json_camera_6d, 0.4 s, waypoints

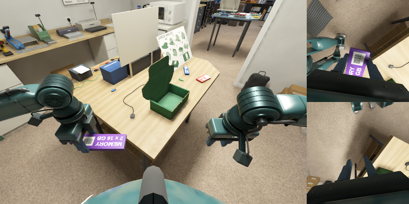R 208 133 425, 0 60 80, -100 -2 2, 36. L -215 129 429, 0 73 68, 1 -68 73, 54. Base. Head 0 43. Camera 561, 0 -73 -68
{"right": {"position": [0.208, 0.133, 0.425], "rotation": [-0.022, 0.796, -0.605, -1.000, -0.016, 0.015], "gripper": 0.036}, "left": {"position": [-0.215, 0.129, 0.429], "rotation": [-1.000, -0.006, 0.008, 0.010, -0.679, 0.734], "gripper": 0.054}, "base": [0.000, 0.000, 0.000], "head": [-0.001, 0.749]}

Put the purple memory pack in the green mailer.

{"right": {"position": [0.208, 0.133, 0.425], "rotation": [-0.022, 0.796, -0.604, -1.000, -0.015, 0.016], "gripper": 0.036}, "left": {"position": [-0.215, 0.129, 0.429], "rotation": [-1.000, -0.005, 0.009, 0.010, -0.679, 0.734], "gripper": 0.040}, "base": [-0.003, -0.010, 0.011], "head": [-0.001, 0.749]}
